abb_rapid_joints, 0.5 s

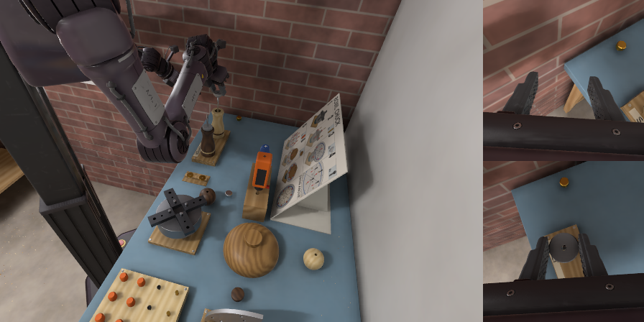R joints 15 0 -52 99 -10 -79 30, 441 140 226, 41 28 -87, 56 -83 0, 34. L joints -37 63 -21 121 27 -39 57, 393 341 157, 73 16 -67, 22 -98 0, 59. Torso joints 947. Base. Camera 88 -668 680, 38 63 -67, 89 -45 8
T_ROB_R: MoveAbsJ [14.8,0.2,-52.2,98.9,-9.6,-79.4,30.0], vmax, fine, tool0;
T_ROB_R: g_MoveTo 34.4;
T_ROB_L: MoveAbsJ [-37.4,62.7,-21.3,120.8,26.8,-38.7,57.3], vmax, fine, tool0;
T_ROB_L: g_MoveTo 58.9;
Set_torso [946.8];
Set_base [0.0,0.0,0.0];

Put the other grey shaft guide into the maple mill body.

T_ROB_R: MoveAbsJ [15.0,0.8,-52.8,98.1,-9.2,-78.3,30.3], vmax, fine, tool0;
T_ROB_R: g_MoveTo 28.6;
Set_base [0.0,-0.1,0.0];
